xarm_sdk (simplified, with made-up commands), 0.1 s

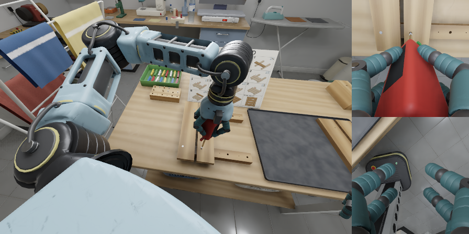R 387 -321 151, 0 1 -100, -20 -98 -1, 35, tips 19 -26 131, 19 26 131, -19 26 131, -19 -26 131. L 358 99 205, 0 -1 -100, 49 -87 0, 15, tips 21 15 128, 19 -16 130, -19 -15 129, -19 18 130. Base. Head 37 52. Camera 110 44 555, 50 38 -78, 61 -80 0
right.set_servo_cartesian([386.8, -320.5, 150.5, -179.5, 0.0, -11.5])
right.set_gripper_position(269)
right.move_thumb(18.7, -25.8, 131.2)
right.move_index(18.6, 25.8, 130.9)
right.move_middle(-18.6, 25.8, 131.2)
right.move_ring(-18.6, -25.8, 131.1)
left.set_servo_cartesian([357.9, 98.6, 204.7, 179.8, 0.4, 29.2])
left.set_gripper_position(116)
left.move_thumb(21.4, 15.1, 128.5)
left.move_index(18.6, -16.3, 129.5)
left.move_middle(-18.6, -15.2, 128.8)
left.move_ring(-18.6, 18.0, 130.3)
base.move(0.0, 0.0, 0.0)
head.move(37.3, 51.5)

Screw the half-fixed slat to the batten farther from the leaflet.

right.set_servo_cartesian([387.8, -320.2, 150.4, -179.6, 0.1, -11.5])
right.set_gripper_position(268)
right.move_index(18.6, 25.9, 130.9)
right.move_middle(-18.6, 25.7, 131.5)
right.move_ring(-18.6, -26.2, 131.5)
left.set_servo_cartesian([357.6, 99.1, 192.5, 180.2, 0.7, 28.7])
left.set_gripper_position(4)
left.move_thumb(17.9, -14.5, 110.7)
left.move_index(18.6, 27.8, 95.5)
left.move_middle(-18.6, 27.5, 95.1)
left.move_ring(-18.6, -27.8, 94.5)
